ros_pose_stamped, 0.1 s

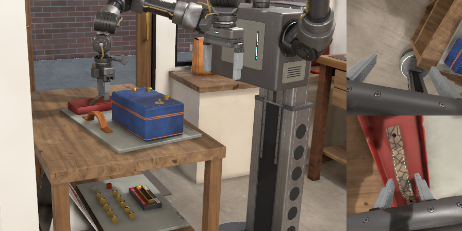R 501 -375 61, 0 0 -100, 4 100 0, 41. L 505 310 292, 0 0 -100, 0 -100 0, 110. Base. Camera 1415 1322 586, -57 -77 -30, -81 59 2
right_pose: {position: {x: 0.5012, y: -0.3751, z: 0.0605}, orientation: {x: -0.022, y: -1.000, z: -0.001, w: 0.001}}
right_gripper: {position: 0.0414}
left_pose: {position: {x: 0.5051, y: 0.3105, z: 0.2916}, orientation: {x: 1.000, y: 0.000, z: 0.000, w: 0.000}}
left_gripper: {position: 0.1100}
base: {forward: 0.0000, left: 0.0000, turn_left: 0.000}

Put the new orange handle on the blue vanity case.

right_pose: {position: {x: 0.5013, y: -0.3751, z: 0.0668}, orientation: {x: -0.018, y: -1.000, z: -0.001, w: 0.001}}
left_pose: {position: {x: 0.5050, y: 0.3108, z: 0.2915}, orientation: {x: 1.000, y: 0.000, z: 0.000, w: 0.000}}
